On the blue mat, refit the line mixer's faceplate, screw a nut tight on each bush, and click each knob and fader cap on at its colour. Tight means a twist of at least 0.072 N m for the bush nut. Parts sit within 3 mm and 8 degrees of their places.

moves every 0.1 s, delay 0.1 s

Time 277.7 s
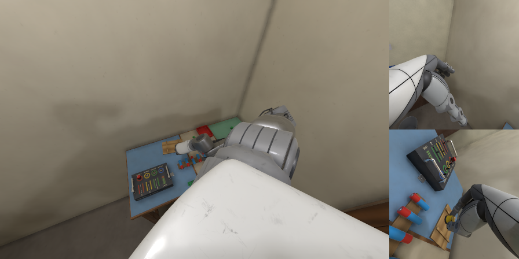C547 R475675365485583553404500472004t516535634i519564635m507548568r489547560e585592350 L396515173486567573599511508104t509510633i525388635m506387635r489387631e428559094 E442547

R457499471499488501500
R457499471499487501500e462510518
R457499471499487500500
R457499472499488500500
R458501471499488500500
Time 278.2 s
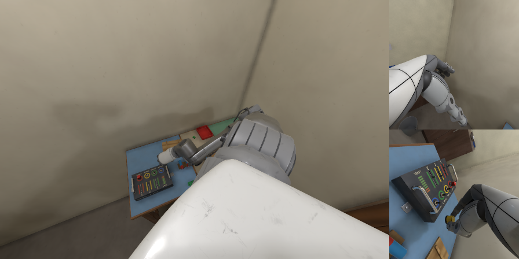C547 R451675349473584548413500450004t516535634i517564635m507548568r489547560e565598359 L396515173486567573599511508104t509510633i525388635m507387635r489387631e428559094 E442547

R458503472500488500500
R460506473500488500500
R463510475499489500500
R472509481499492500500
R485505489499495501500
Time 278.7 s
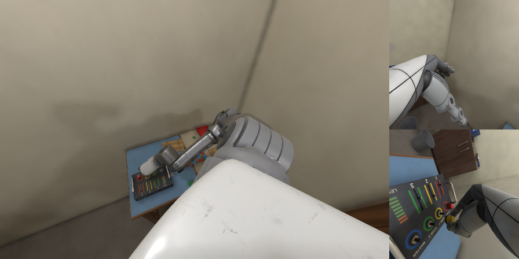C547 R429679334464584541425501433004t516535634i517564635m507548568r489547560e541605363 L396515173486567573599511508104t509510633i525388635m507387635r489387631e428559094 E442547

R495502495
hold
R502499500500500500500
hold
hold
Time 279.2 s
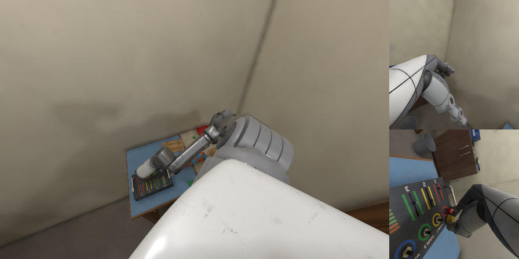C547 R426680332462584540428500431004t516535634i517564635m507548568r489547560e537607363 L396515173486567573599511508104t509510633i525388635m507387635r489387631e428559094 E442547

hold
hold
R502499501
R503499501
hold
hold
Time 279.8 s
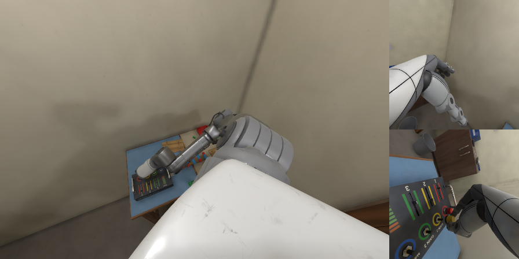C547 R427680332462584540427500431004t516535634i517564635m507548568r489547560e537606363 L396515173487567573599511508104t509510633i525388635m507387635r489387631e428559094 E442547

hold
R501500500t505526490i505474488
R500503500t505528489i505472487
R500505500t505529488i506471486
R500505500t505529488
R501505500
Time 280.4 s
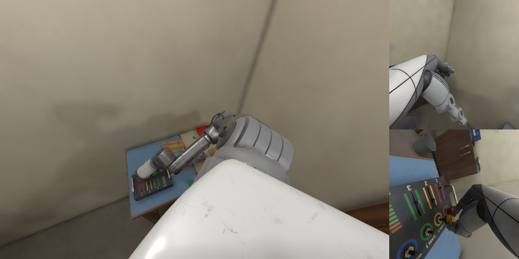C547 R426682332462584540427500431004t516536634i517564635m507548568r489547560e537607362 L396515173487567573599511508104t509510633i525388635m507387635r489387631e428559094 E442547

R501505500
R501505501
R502505501
R502505500
R501505500
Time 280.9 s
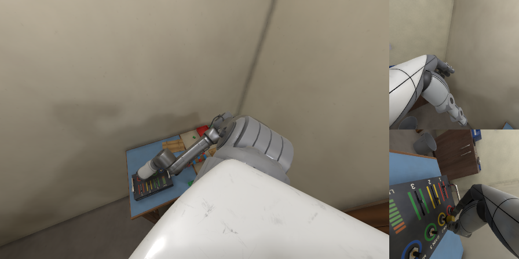C547 R426685332462584540428500431004t516536634i517564635m507548568r489547560e537609361 L396515173487567573599511508104t509510633i525388635m506387635r489387631e428559094 E442547

R501505500
R501505500
R501505500
R501507500
R501508500
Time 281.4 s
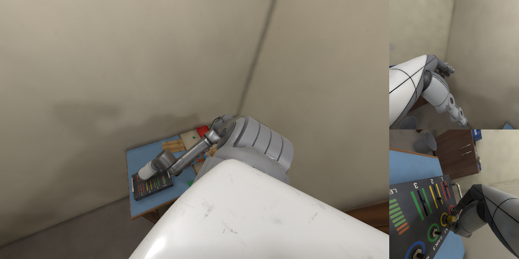C547 R426687332462583540427500431004t516536634i517563635m507548568r489547560e537611359 L396515173486567573599511508104t509510633i525388635m507387635r489387631e428559094 E442547

R501500501500500500500
Rt503530488
Rt503530488i506471486
Rt503530488
Rt503530488
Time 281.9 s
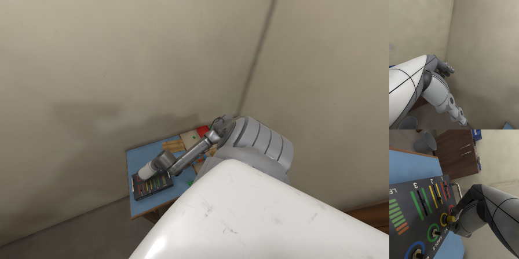C547 R426687332462583540427500431004t516535634i517563635m507548568r489547560e537611359 L396515173487567573599511508104t509510633i525388635m506387635r489387631e428559094 E442547

Rt503530488
R501501500t503526490i505475489
R502501500500500499500t501511497i502489497
R503501500t500499500i500501500
hold
R502500500t500499500
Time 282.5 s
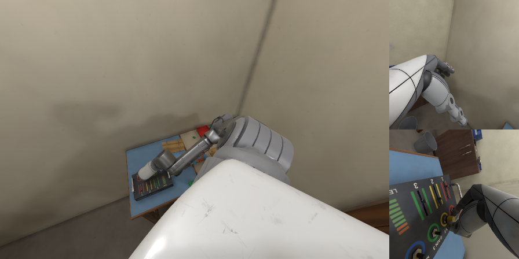C547 R426687332462584540427500431006t516534634i517565635m507548568r489547560e537611360 L396515173487567573599511508104t509510633i525388635m507387635r489387631e428559094 E442547

R502497500i500500499
R502494500t500498500i500501500
R501490500t499495500i499505500m500500502r500499502
R501488500i499507500r500497506
R501491500i500505500m500499507r500497507
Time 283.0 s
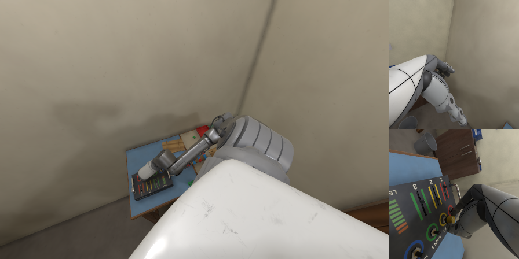C547 R427685332463584540428500431011t515531634i517568635m507548569r489547561e537609361 L396515173487567573599511508104t509510633i525388635m507387635r489387631e428559094 E442547

Ri500502500m500499504r500498507
Rm500497505r500499505
Rm500498504
Rt500501500m500501506r500500502
Rt501505500i500497500
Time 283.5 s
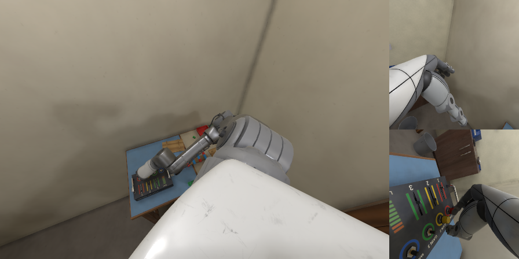C547 R427683332463584540427500431015t515528634i516573635m507545576r489543570e537608362 L396515173487567573599511508104t509510633i525388635m507387635r489387631e428559094 E442547

Ri500496500
Rt501504500i500496500
Rt501503500i500496500
Rt500503500i500496500
Rt500503500i500496500
